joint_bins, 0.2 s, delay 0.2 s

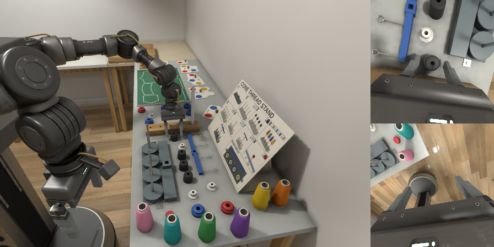R joints 125 39 -114 115 -78 24 163, 475 -279 267, 0 0 -100, 0 -100 0, 110. L joints 90 39 -118 78 -42 20 -123, 609 281 31, 9 -41 -91, -98 -22 0, 58. Torso joints 705. Base. Camera 694 -550 675, -3 82 -57, 100 4 1

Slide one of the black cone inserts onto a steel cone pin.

128 128 128 128 128 128 128 255 128 128 128 127 128 128 128 135 128 128 128 128
